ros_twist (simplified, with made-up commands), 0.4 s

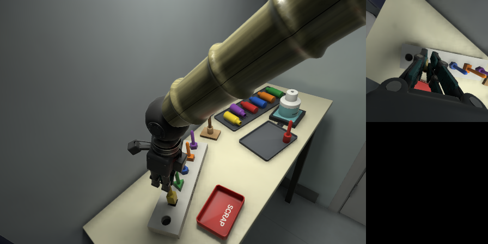R 859 -26 922, 24 8 -97, 28 -96 -1, 10. Camera 551 170 1397, 55 -55 -63, -77 -63 -13

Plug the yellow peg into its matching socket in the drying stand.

twist: {linear: {x: 0.003, y: 0.001, z: -0.012}, angular: {x: 0.00, y: 0.00, z: -0.05}}
gripper: {position: 0.000}
